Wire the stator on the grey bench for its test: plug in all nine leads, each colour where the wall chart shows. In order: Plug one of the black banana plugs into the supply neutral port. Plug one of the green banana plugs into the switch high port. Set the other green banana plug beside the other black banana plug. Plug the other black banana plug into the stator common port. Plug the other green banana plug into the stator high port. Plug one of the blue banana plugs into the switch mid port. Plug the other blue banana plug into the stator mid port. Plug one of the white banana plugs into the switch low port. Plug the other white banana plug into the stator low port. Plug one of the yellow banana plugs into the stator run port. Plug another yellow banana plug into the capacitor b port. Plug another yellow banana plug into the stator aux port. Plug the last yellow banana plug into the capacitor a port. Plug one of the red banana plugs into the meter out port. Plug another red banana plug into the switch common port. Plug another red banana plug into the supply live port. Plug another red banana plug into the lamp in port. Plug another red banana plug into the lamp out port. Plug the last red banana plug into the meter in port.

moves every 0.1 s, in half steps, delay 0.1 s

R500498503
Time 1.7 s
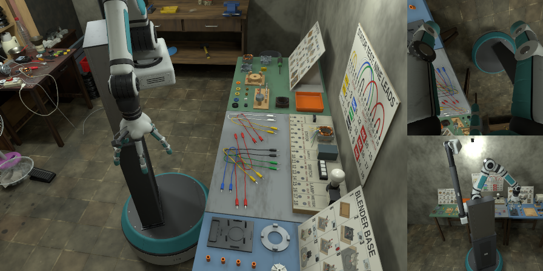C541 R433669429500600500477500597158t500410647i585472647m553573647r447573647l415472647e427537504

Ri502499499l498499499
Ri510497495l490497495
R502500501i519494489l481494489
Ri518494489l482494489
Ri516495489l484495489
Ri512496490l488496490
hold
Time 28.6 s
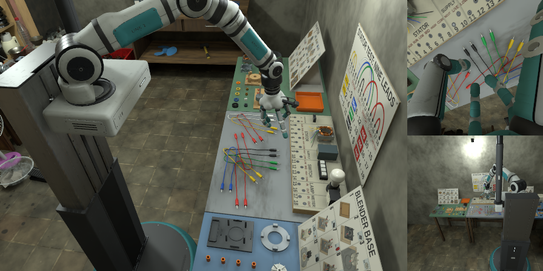C541 R555698495512599499401512510036t500474647i612464630m515521647r485521647l389464631e481562469

R497520498e500526500
R497532498e499538502
R498542499e502546501
R498548499e503550502
R498540499e502544501
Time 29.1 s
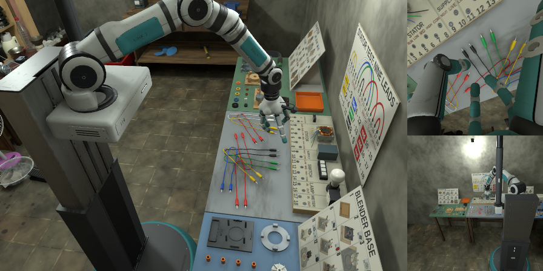C541 R555706495512599499401512510036t500474647i612464630m515521647r485521647l389464631e482569469

R497534498e499540502
R497536498e499544502
R498540499e500546503
R498536499e502542501
R498534499e500540503
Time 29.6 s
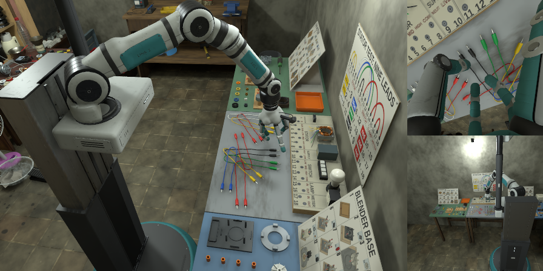C541 R555718495512599499401512510036t500474647i612464630m515521647r485521647l389464631e482581469

R497532498e499538502
R497536498e499542502
R498540499e500546503
R498538499e500542503
R498530499e499536502
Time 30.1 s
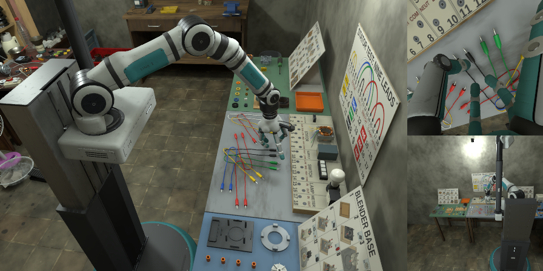C541 R555729495512599499401512510036t500474647i612464630m515521647r485521647l389464631e482592469

R497528498e497534500
R497522498e497530500
R498510499e499520502
hold
hold
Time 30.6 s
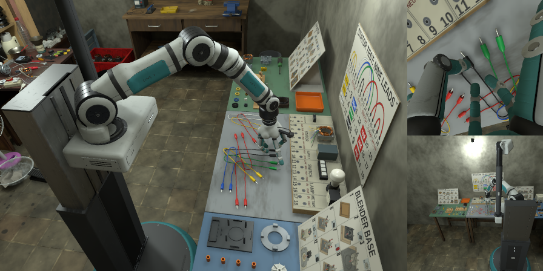C541 R555736495512599499401512510036t500474647i612464630m515521647r485521647l389464631e481599469

hold
hold
R497500500
R504504511
R510510520
R511518521
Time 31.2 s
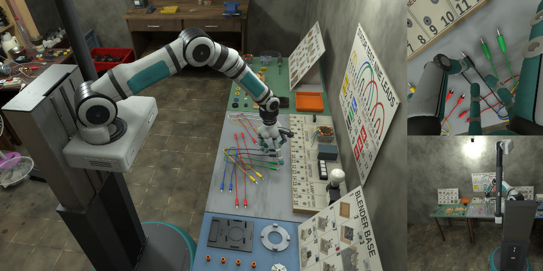C541 R555736496512599499401512510036t500474647i612464630m515521647r485521647l389464631e482600470

R509520517500502497500
R504512508
R499502502
hold
hold
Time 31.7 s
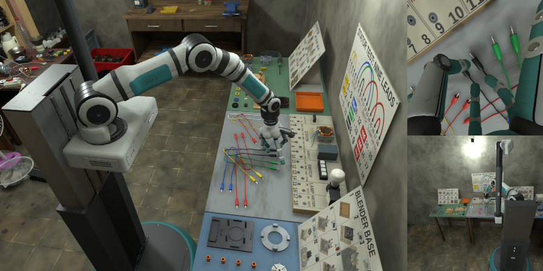C541 R558740500513599498401513511036t500474647i612464630m515521647r485521647l389464631e482606472

R503514492502498501500
R505530486
R503536490
R500530497
R494522498
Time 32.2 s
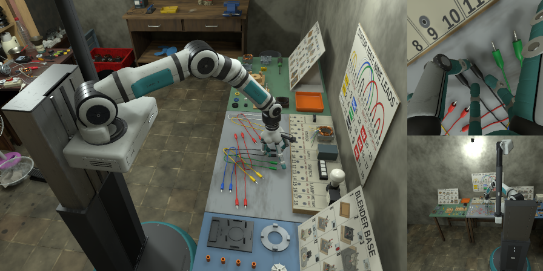C541 R559747498512599499401512510036t500474647i612464630m515521647r485521647l389464631e484611471

R493514499t500502500m499499500r501498500
R494508498t500505500m497496500r503495500
R497506498r503496500
Rt500501500m499500500r501500500
R500506497t500503498i499500500m498499499r501499499l501500500
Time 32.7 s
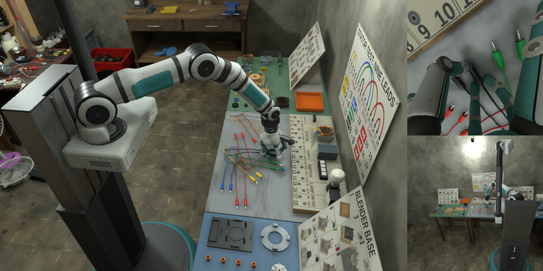C541 R558749498512599499401512510027t500478647i612464630m513517646r487517646l389464631e484614471

R500504497i497501502r501499499l502501502
R502504497t500503498i497501503m498498499r502498499l503501503
Rt500503500i498501501l502501502
R500502497t500502500
R502502497l502501502
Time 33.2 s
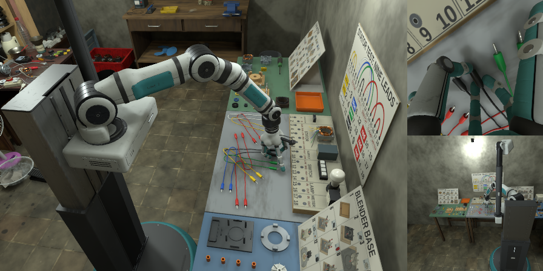C541 R559750498512599499401512510024t500481645i605466636m512517645r488516645l392465634e484615471

R501502496500500497500i501499499
R497500498497500485500
R494498498495498474500
R493498499495498474500
R493498499494500478500
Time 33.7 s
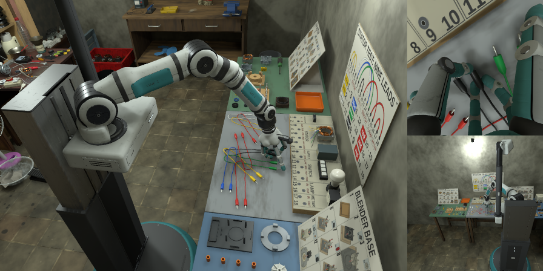C541 R559749498525597497404525509022t500481645i603466638m511515645r489515645l394466635e483611473

R494498498498500480500
R494498498501500483500
R494498498501500486500
R496498499500500487500
R496498499500502487500
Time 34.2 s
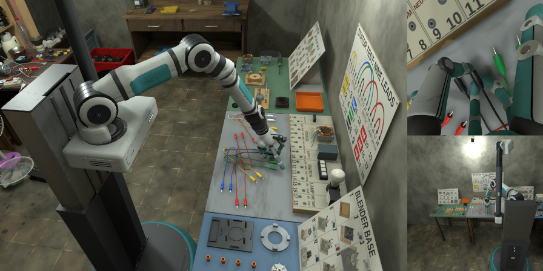C541 R559749498540592495409540508022t500481645i603466638m511515645r489515645l394466635e481607475

R496498499501502488500
R496498499
hold
hold
R496498499496500495500
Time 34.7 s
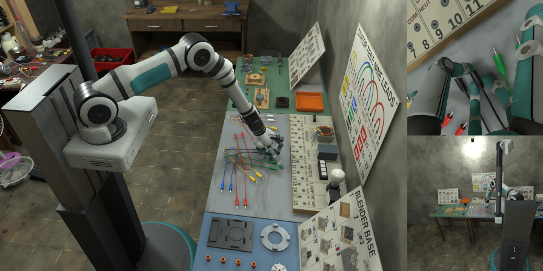C541 R558749498545589496411545509022t500481645i603466638m512515645r489515645l394466635e481607476

R496498499493502487500i501500500
R493498499496502482500
R493498499498502480500
R494498498499500479500
R494498498502498478500
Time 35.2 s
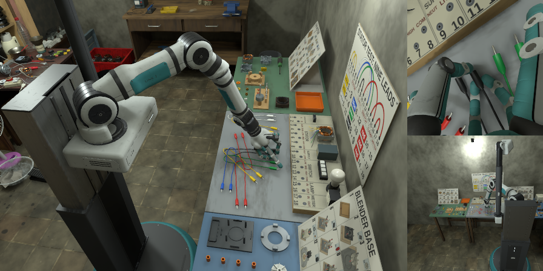C541 R558748498557582492418557508022t500481645i603466637m512515645r489515645l394466635e479607479

R494498498502496478500
R494500498500498477500
R493500499499500472500m500499500
R491500498497500468500
R493500499497500478500m500501500
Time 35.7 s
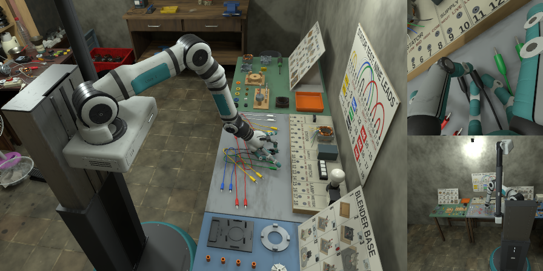C541 R557748498574567493433574507021t500481645i604466637m512514645r489514644l394466635e478610482

R497502498499500492500
R500502497r499502501
Rm499503501
Rr499503501
Ri509497492m499504502r499503502l494497494
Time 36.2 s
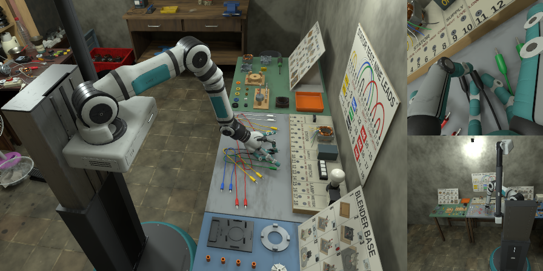C541 R557747498578562493438578506020t500481645i604466637m512513644r490513644l394466635e477613484

Rt500509496i505498496m495498498r503497498l496498496
Rt500516491i499500501m491492494r507491494l499499499
Rt500517490i494502505m490490492r509489492l503501503
Rt500512493m491490493r509490493l505502504
Rt500508495i495502504r509491493l505502504
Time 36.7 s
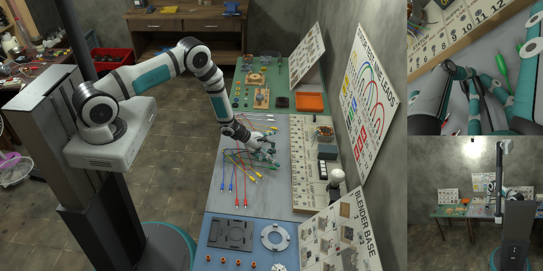C541 R557748498578562493438578506008t500491640i605466636m509510642r492509642l394465635e477613484

R497498498501500498500t500507497i495502504m492492494l504502503
Ri495502503r509492494l504501503
Rt500508496i498501501m491493494r509493494
Rt500509495m491493494l503501502
Rt500507496i499500501m493494495r507494495l501500501
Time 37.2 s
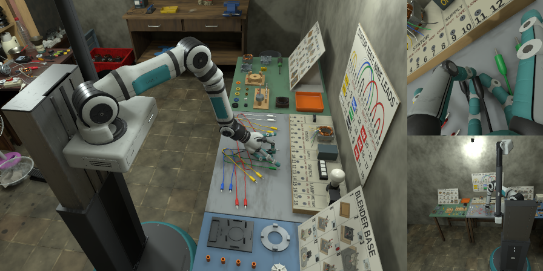C541 R557748498578562493439579506007t500490642i598468641m509509642r492509643l400467640e478613484

Rt500502499i499500501m497498499r502498499l499500499
R498498499t500499500i499500501m500500499r499500500
Rm500501500
Rt500499499m500501499r500501499
R498498499m501501500
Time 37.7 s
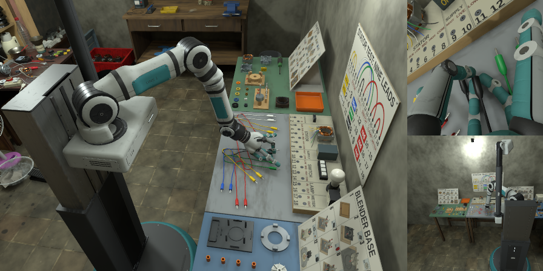C541 R557748498578562493439579506010t500488643i599468641m510509643r491509643l403469642e478613484

Rt500497500m502503500r499503500
Rt500490502i504499497m506509502r495509502l492497494
Rt500485503i505499496m508515503r492513503
Rt500488503i510497492m509518505r491516504l487496490
Rt500493502i511496491m509518505r491516504l490497492
